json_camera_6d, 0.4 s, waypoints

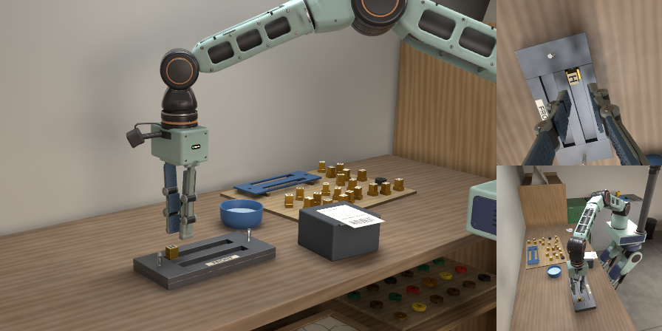R -124 106 1259, -2 97 25, -66 -20 72, 28. Base. Camera 1298, 2 -97 -25
{"arm": {"position": [-0.124, 0.106, 1.259], "rotation": [-0.751, 0.148, -0.643, -0.660, -0.202, 0.724], "gripper": 0.028}, "base": [0.000, 0.000, 0.000]}

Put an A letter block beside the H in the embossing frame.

{"arm": {"position": [-0.040, 0.063, 1.370], "rotation": [-0.610, 0.184, -0.771, -0.792, -0.166, 0.587], "gripper": 0.028}, "base": [0.000, 0.000, 0.000]}
